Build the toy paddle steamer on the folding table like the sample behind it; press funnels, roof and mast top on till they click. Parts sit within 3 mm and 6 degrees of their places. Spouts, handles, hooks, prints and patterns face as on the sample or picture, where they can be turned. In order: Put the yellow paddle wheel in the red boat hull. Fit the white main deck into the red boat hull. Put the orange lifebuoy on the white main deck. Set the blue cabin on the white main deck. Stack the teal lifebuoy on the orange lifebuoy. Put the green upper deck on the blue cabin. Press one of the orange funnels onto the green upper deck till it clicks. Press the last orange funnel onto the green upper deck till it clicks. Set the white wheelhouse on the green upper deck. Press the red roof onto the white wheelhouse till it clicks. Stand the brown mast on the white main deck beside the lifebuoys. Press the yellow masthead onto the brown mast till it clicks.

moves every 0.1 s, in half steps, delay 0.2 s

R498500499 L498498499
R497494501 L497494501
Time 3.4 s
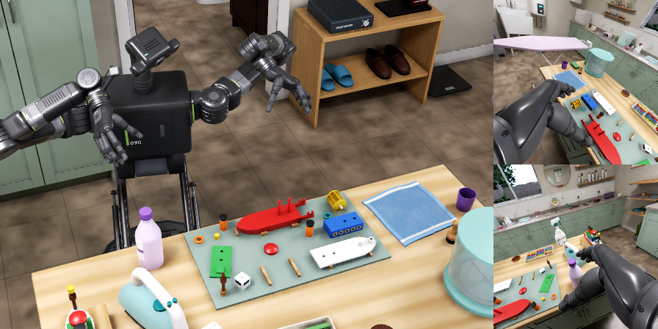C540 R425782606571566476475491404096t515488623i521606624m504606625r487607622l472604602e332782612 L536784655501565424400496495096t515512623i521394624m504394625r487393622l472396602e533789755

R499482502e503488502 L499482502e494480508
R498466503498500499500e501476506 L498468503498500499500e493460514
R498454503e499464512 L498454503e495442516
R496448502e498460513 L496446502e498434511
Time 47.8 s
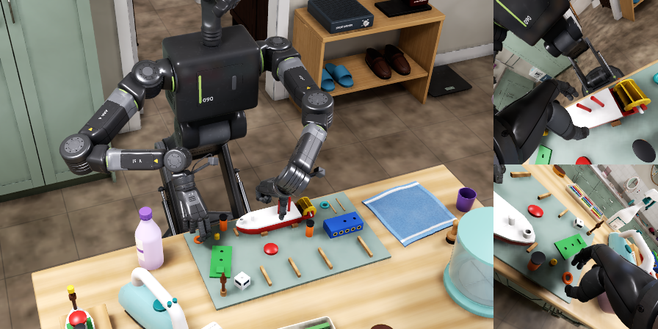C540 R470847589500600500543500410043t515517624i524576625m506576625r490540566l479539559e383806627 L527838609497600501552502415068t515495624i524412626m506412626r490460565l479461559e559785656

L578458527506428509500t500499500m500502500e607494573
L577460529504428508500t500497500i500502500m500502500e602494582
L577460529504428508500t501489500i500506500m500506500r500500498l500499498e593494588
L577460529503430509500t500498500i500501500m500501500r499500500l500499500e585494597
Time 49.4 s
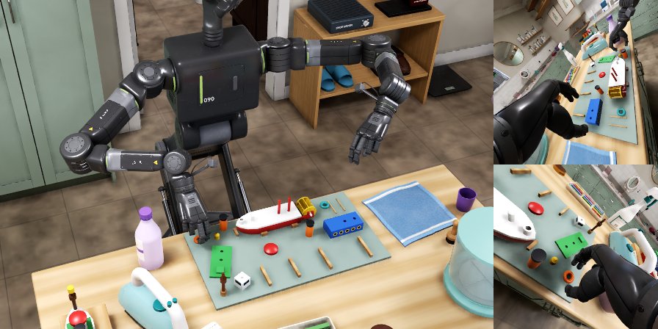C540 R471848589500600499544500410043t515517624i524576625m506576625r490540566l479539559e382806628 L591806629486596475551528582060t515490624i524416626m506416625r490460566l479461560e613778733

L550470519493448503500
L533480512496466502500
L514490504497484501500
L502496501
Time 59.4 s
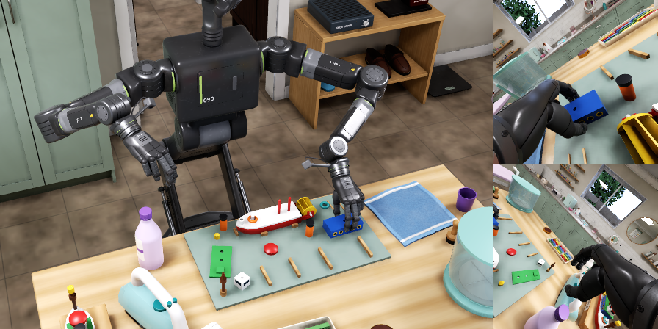C540 R450784574525594477569466436042t515518625i524575625m507575625r490540566l478539559e366786638 L578850603502595469462529588052t515487625i524420626m506419626r490460566l479461559e608794707

L496490502r500500497l501500497
L489472502t501479496i499513498m499512497r500500497l501499498
L474448502i499512499m499512498l501499498
L455430506502500501500r500500497l500500498e498466484
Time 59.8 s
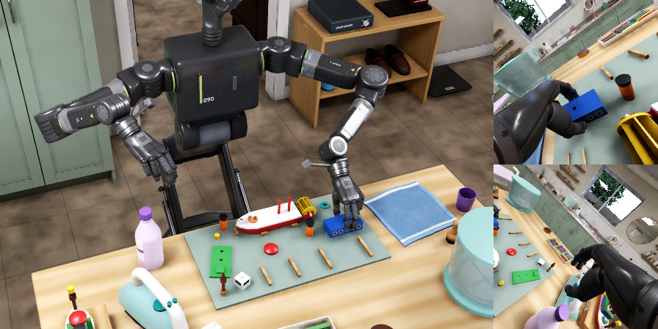C540 R451784574525594477569466436042t515518625i524575625m507575625r490540566l478539559e366786638 L578850604502595469462529588049t515484624i524420625m507420625r490460562l479461556e608794707

L437426509e493464474
L423430511502500501500t502478496m500510498r500499497l500500498e489468466
L413438512503500502500
L406446512
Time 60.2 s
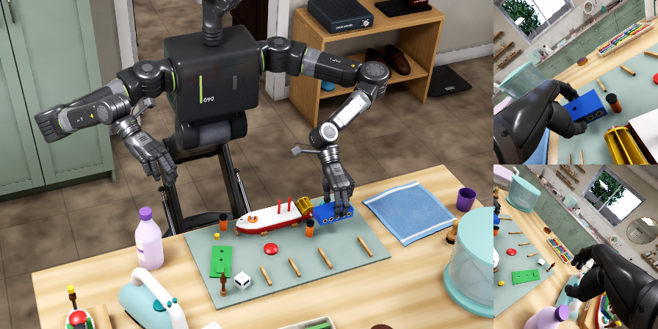C540 R451783574525594477569466436042t515518625i524575625m507575625r490540566l478539559e366786638 L568836605501595470462528588049t515485624i524421625m506421625r490460559l479461554e607788704

L403456513503502502500r500499498l500499499
L400468513504502501500e465482436
L403478513e459484432
L407492513502500501500r499499499l500499499e457492435
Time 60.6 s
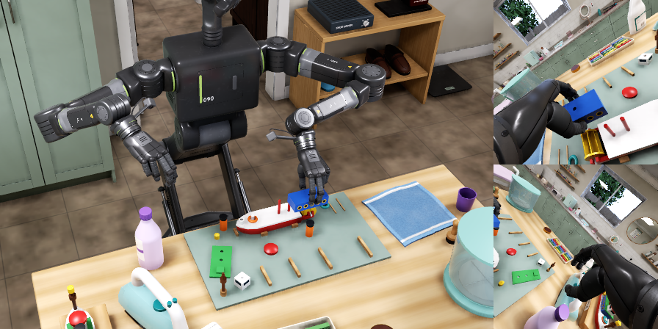C540 R450784574525594477569466436042t515518625i524575625m507575625r490540566l478539559e366786638 L548826607500596472462526589049t515485624i524421625m506421625r490459557l479460552e603784694

L427506512503500502500
L454510508
L477512506
hold
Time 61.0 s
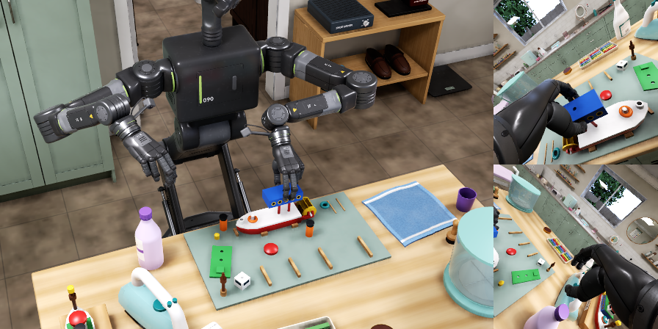C540 R450784574525594477569466436042t515518625i524575625m507575625r490540566l478539559e366786638 L531826609500597474462524589049t515485624i524421625m506421625r490458556l478458551e594782681

hold
hold
hold
L502498504497502501500
L506500506496504499500
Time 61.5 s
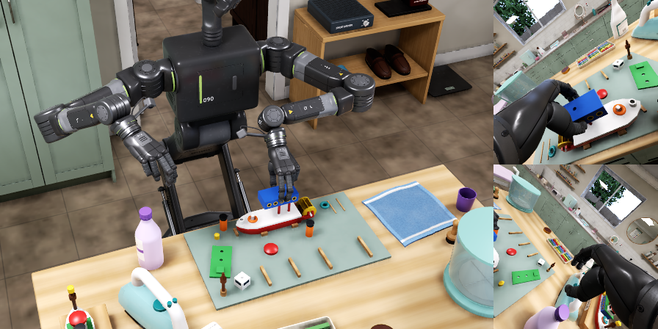C540 R450783574525594477569466436042t515518625i524575625m507575625r490540566l478539559e366786638 L529827610499597474462524590049t515485624i524421625m506421625r490458556l478458551e592784678

hold
L502502504
L501506503498500499500
L501510503
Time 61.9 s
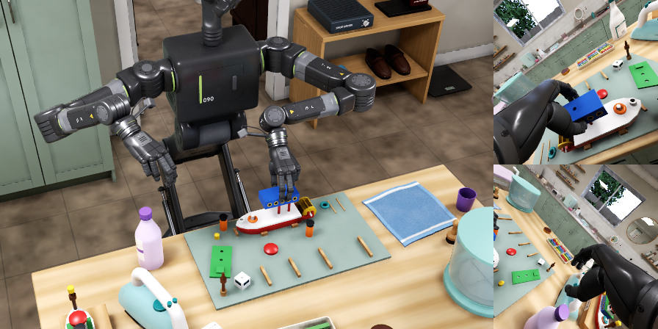C540 R450784574525594477569466436042t515518625i524575625m507575625r490540566l478539559e366786638 L529827610499596473464525590049t515485624i524421625m506421625r490458556l478458551e593784680

L501510503
L502508501
hold
L502500504
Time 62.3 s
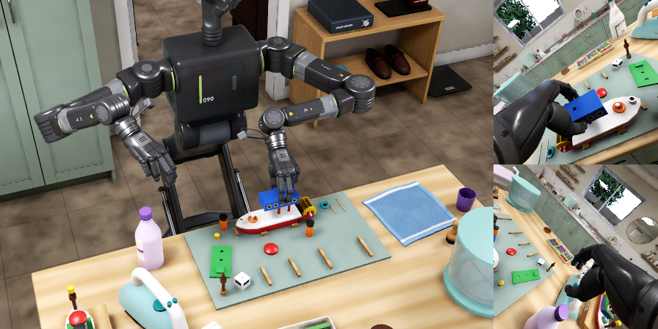C540 R450784574525594477569466436042t515518625i524575625m507575625r490540566l478539559e366786638 L529830610500596472464526590049t515485624i524421625m506421625r490458556l478458551e593785680

hold
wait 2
Lt500478495r500499500
L502502501
L501518503
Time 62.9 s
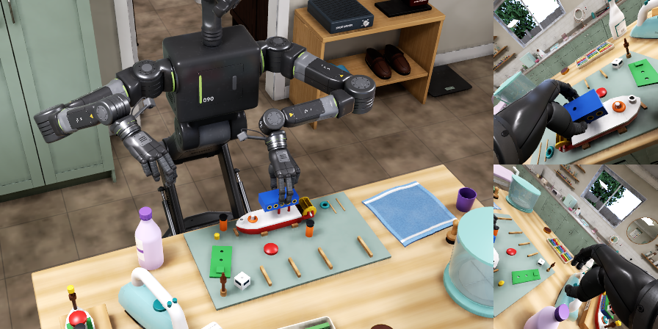C540 R450784574525594477569466436042t515518625i524575625m507575625r490540566l478539559e366786638 L529830610500596472464526590049t515485624i524421625m506421625r490458556l478458551e593786680

L501534503
L501544503e498520499
L501546503
L501536503
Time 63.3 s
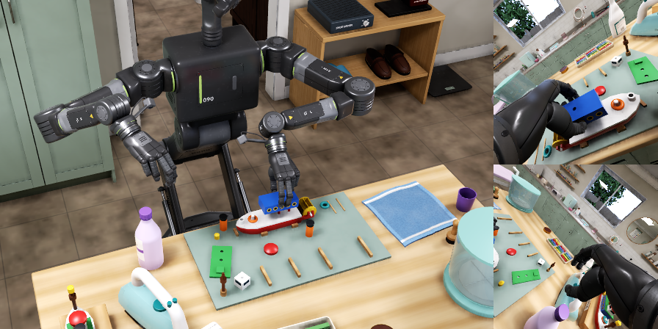C540 R450784574525594477569466436042t515518625i524575625m507575625r490540566l478539559e366786638 L529834610500596472464526590049t514485624i524421625m506421625r490457556l478458551e593788680

L502522504
L502510504
Lt501483498i500508499m500508499
Lt500494500i500503500m500503500
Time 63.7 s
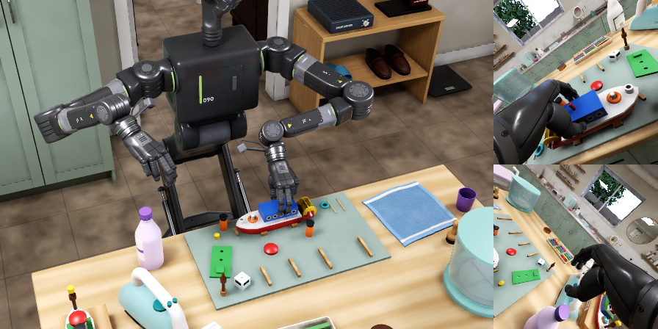C540 R450783574525594477569466436042t515518625i524575625m507575625r490540566l478539559e366786638 L529841610500596471464527589049t514485624i524421625m506421625r490457556l478458551e592792680

Lt500501500i500499500m500499500
Lt500501500i500498500
Lt500501500i500498500m500498500
Lt500501500i500498500m500498500
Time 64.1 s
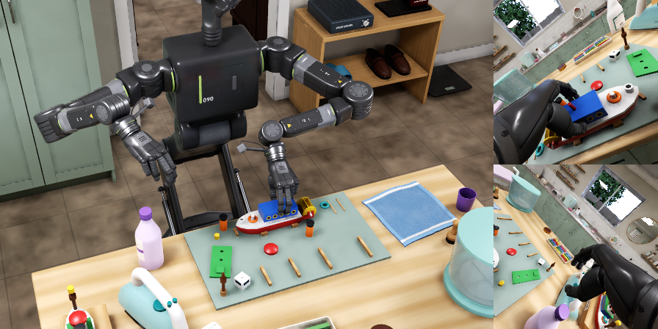C540 R450784575525594477569466436042t515518625i524575625m507575625r490540566l478539559e366786638 L529841610501596472464527589051t514486624i524421625m506420625r490457556l478458551e592792679

Lt500506500i500495500m500494500r500501501l500501501
Li500495500r500500504
Lt501504500m500497500r500501506l501502505
Lm500499500r501504508l501501504
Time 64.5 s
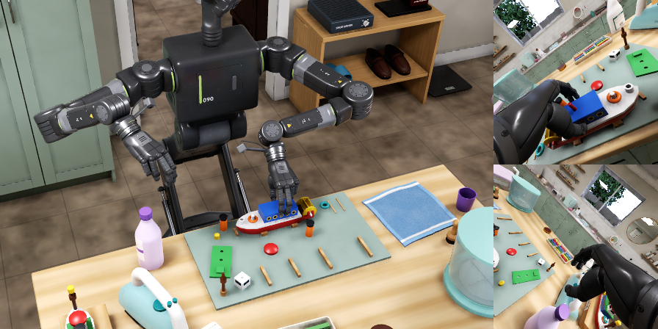C540 R450783575525594477569466436042t515518625i524575625m507575625r490540566l478539559e366786638 L529841610501596472464527590057t514489624i524418625m506417625r490457556l478459551e592792679

Lr500502510
Lr500501510l501501503
Lr500499509
Lr500499507l500501503
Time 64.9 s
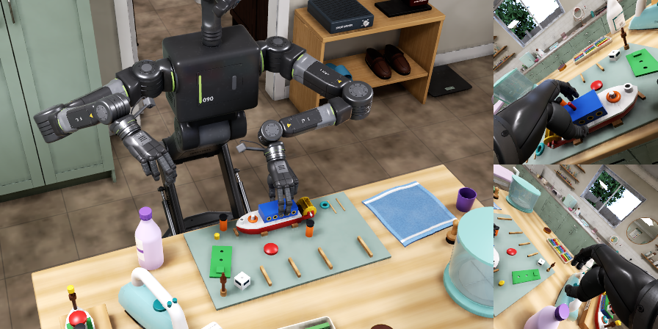C540 R450783575525594477569466436042t515518625i524575625m507575625r490540566l478539559e366786638 L529841610501596471464527589064t515493624i524414625m506414625r490461562l478460555e592792679

L506508499
L506492499r499499505
L507474500l500499501
L515454503502502504500r500499501
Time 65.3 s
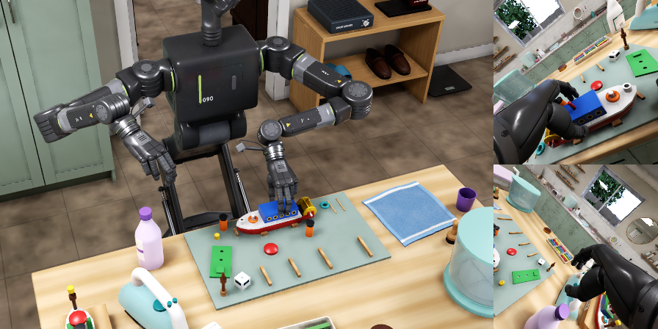C540 R450783575525594477569466436042t515518625i524575625m507575625r490540566l478539559e366786638 L529840610501596471464527589064t515493624i524414625m506414625r490461568l479462559e592792679

L524444511505504503500t500497500i500503500m500503500r500500496e521462523
L545454523509506501500t500491500i500508500m500508500r500500495e536458543
L564474533514508500500t500497500i500501500m500501500r500500495e546468564
L580500539517510499500t500491500i499504500m500504500l501500499e551484579
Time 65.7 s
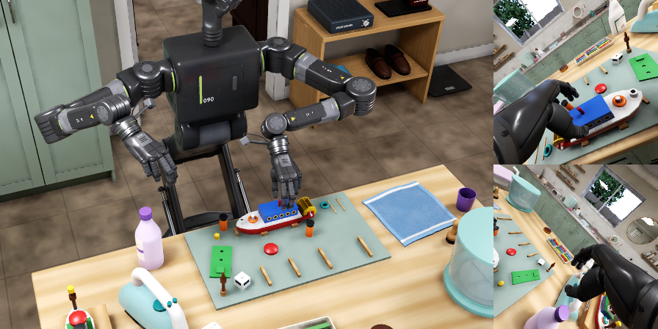C540 R451784574525594477569466436042t515518625i524575625m507575625r490540566l478539559e366786638 L531835610500596473464525590064t515493624i524414625m506414625r490460572l478461560e595787682

L587514539517510499500t500498500i500504500m500504500l501500500e546492583
L588534541517510499500t500496500e540500584
L583540538517510499500t500499500i500501500m500501500
L575552535516508498500t500490499i500504499m500504499r500500499l500500499
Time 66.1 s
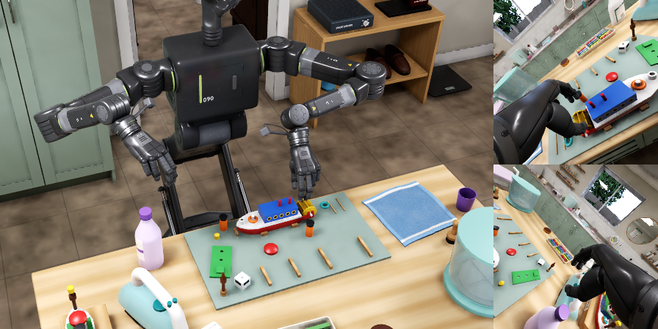C540 R450784574525594477569466436042t515518625i524575625m507575625r490540566l478539559e366786638 L547832618499599485471514595049t515484624i523420625m506420625r490460566l479461559e604783697

L566558531516508498500t500499500i500502500m500502500r501500500l500501500
L553554525511506498500t500495500i500504500m500504500r500500499
L537544517507504500500t500504500i500500501m500500501r500500501l500500501
L519526510503502499500i500499500
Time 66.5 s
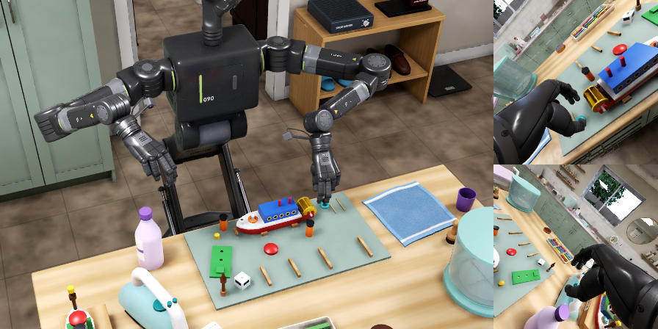C540 R450783574525594477569466436042t515518625i524575625m507575625r490540566l478539559e366785638 L561841625499600495476505597041t515479624i524424625m506423625r490460566l479461559e610785711

Lt500503500m500499500
hold
hold
hold
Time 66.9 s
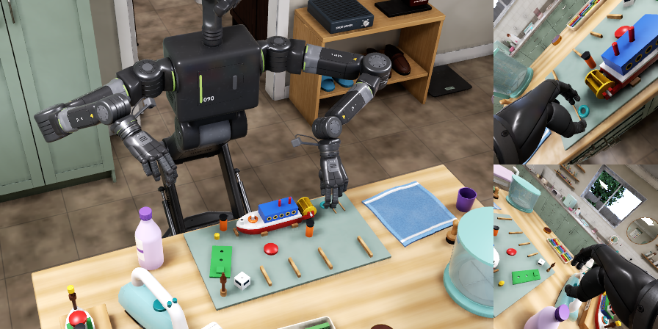C540 R451783574525594477569466436042t515518625i524575625m507575625r490540566l478539559e366785638 L568849628499600500479500598043t515482624i524424625m506424625r490460567l479461560e611786715

hold
L497508501
L496516499501500498500t500498500i500503500m500502500
L496522499t500496500i500502500r500500499
L498520499t500498500
Lt500497500i500501500m500502500
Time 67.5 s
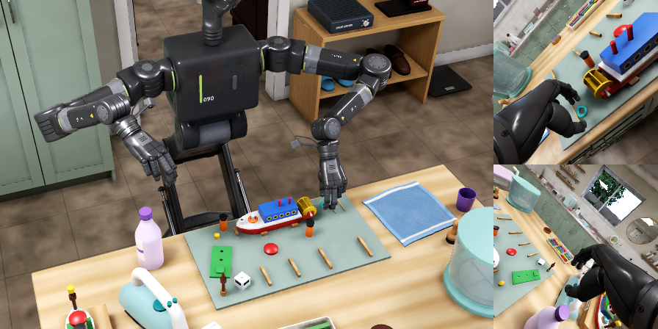C540 R451783574525594477569466436042t515518625i524575625m507575625r490540566l478539559e366785638 L567850628500600500479500598043t515482624i524424625m506425625r490460567l479461560e610787714

Lt500501500m500501500
L501502503t500498500i500502500m500502500
Lt500493500i500508500m500508500
Lt500494500i500506500m500505500
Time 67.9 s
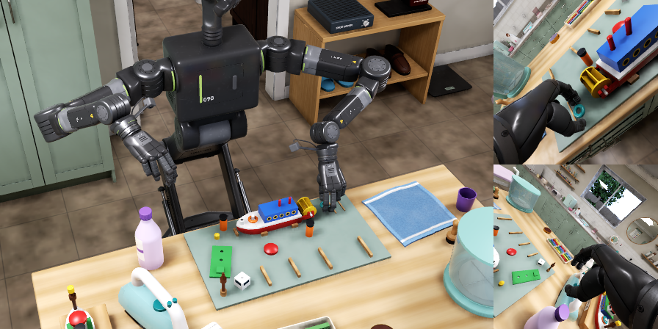C540 R450783575525594477569466436042t515518625i524575625m507575625r490540566l478539559e366785638 L567853627500600500479500598038t515479624i524427625m506427625r490460566l479461560e610788713

Lt500494499i500502499m500502499l500500499
Lt501489498i499504499m500503499r500500497l500500497
Lt501487497i499505499m500505498l501500497
Lr500500497
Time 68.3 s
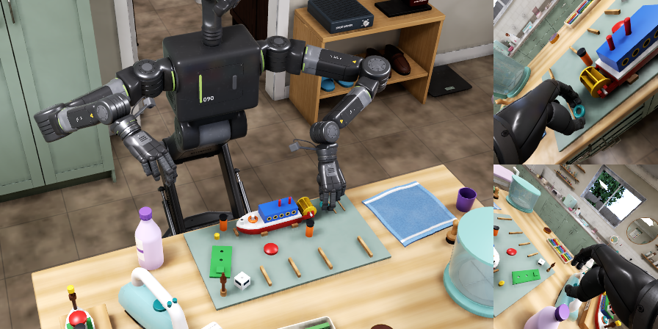C540 R450783575525594477569466436042t515518625i524575625m507575625r490540566l478539559e366785638 L567853628500600500479500598028t515475624i524432625m506432625r490460566l479461559e610788713

Lr500500497l501499498
L502500501l501500498
L502492501r500500497l500500498
L497478501r500500497l500500498
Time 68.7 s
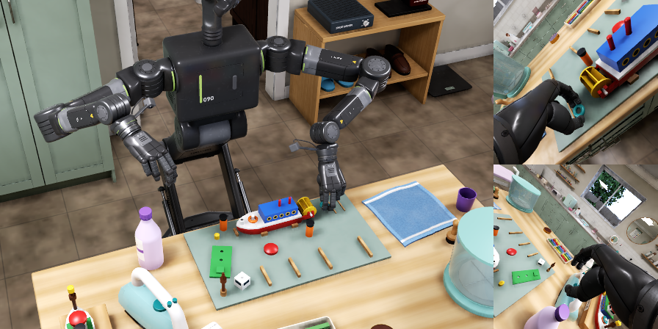C540 R450783575525594477569466436042t515518625i524575625m507575625r490540566l478539559e366785638 L567853628500600500479500598024t515472624i523434625m506433624r490460562l479460556e610788713

L487454494e497476486
L473436490r500499497l500499498
L453428481
L437428472
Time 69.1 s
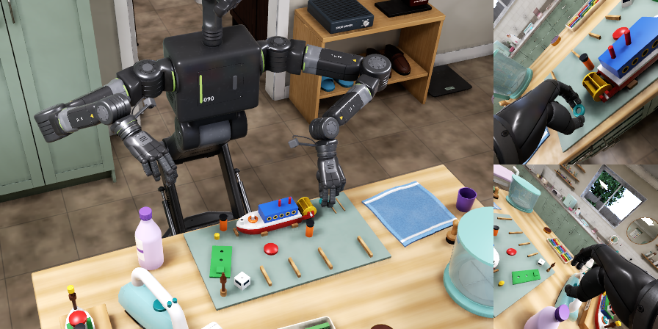C540 R451783574525594477569466436042t515518625i524575625m507575625r490540566l478539559e366786638 L565847627500600500479500598024t515472624i523433625m506433624r490460559l479460554e610786712

L425430465r499499499l500499499
L419436463e463466418
L414448463502502501500e454468414
L411460460r500498499l500499499e446476414
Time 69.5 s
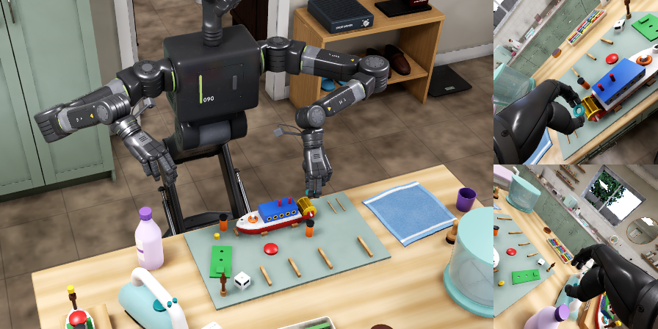C540 R450783574525594477569466436042t515518625i524575625m507575625r490540566l478539559e366786638 L552833621500600500479500598024t515472624i523433625m506433624r490459557l478459552e606781701

L407478460e439486414
L405494459e434490418
L407512460498502499500
L410524462
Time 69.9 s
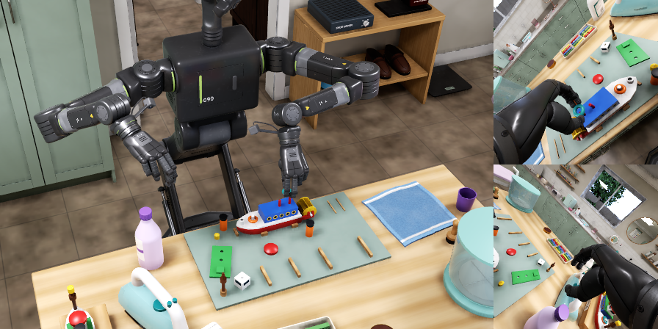C540 R450783574525594477569466436042t515518625i524575625m507575625r490540566l478539559e366786638 L535826613500600501480499598024t515472624i523433625m506433624r490457556l478458551e596775683

L419540466
L435544471
L457542481e461520469
L478530493
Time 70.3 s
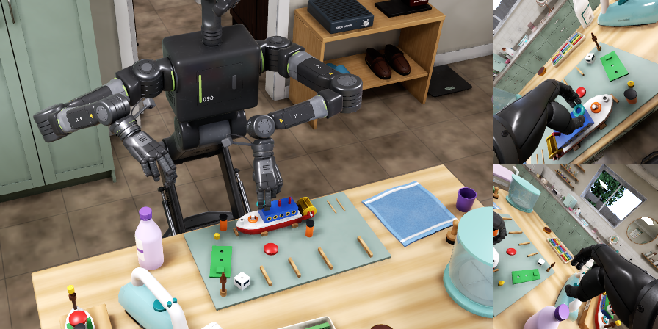C540 R450784574525594477569466436042t515518625i524575625m507575625r490540566l478539559e366785638 L515832604500600501481499598024t515472624i523433625m506433624r490457556l478458551e581778668

L493516500t500492498
L499502502
hold
hold
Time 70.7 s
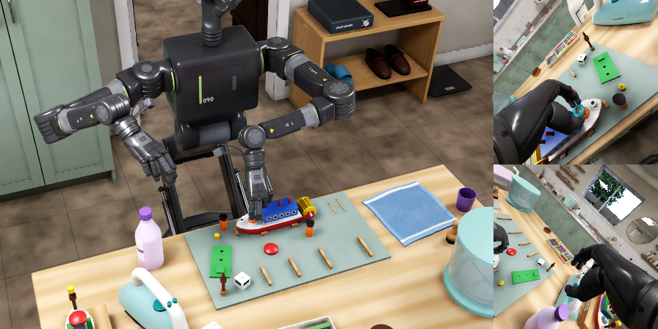C540 R450783574525594477569466436042t515518625i524575625m507575625r490540566l478539559e366786638 L510838602500600501481499598024t515472624i523433625m506433624r490457556l478458551e575781664

hold
Rt500499500i499502501
Rt500493501i498510502m499491497
Rt500482501i496520501m498478480
Rt500475500i493524499m499470461
Rt500477497i494520497m501479456
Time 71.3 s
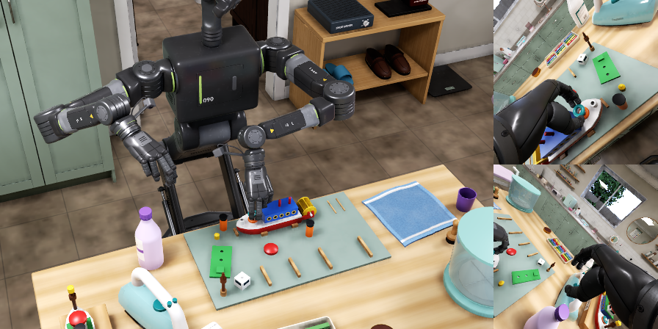C540 R450784574525594477569466436044t515516625i523578626m506573625r490540566l478539559e366786638 L510838602500600500481500598024t515472624i523433625m506433624r490457556l478458551e575781664

Ri495511497m501491473
Rm501499488
Rm500500495
Rt500499500m500500497
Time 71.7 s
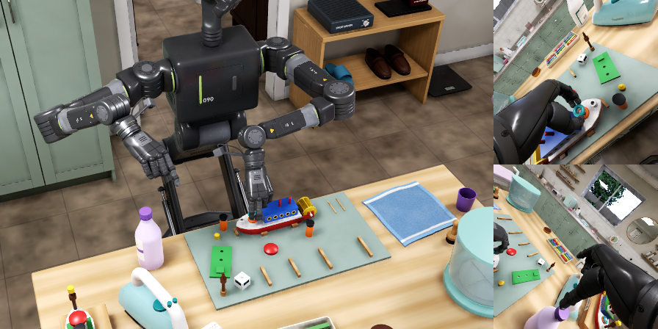C540 R450784574525594477569466436069t515490623i516604624m506544579r490540566l478539559e366786638 L510838602500600500481500598024t515472624i523433625m506433624r490457556l478458551e575781664

R511506502502496501500t500509501i500495501 L502502504498500503500
R529520500504488505500t500515501i500489501 L504506505494500508500
R550538497506478509500t500515499i500488501 L504512505496500509500
R567550494508470513500t500511494i500487495 L502516504
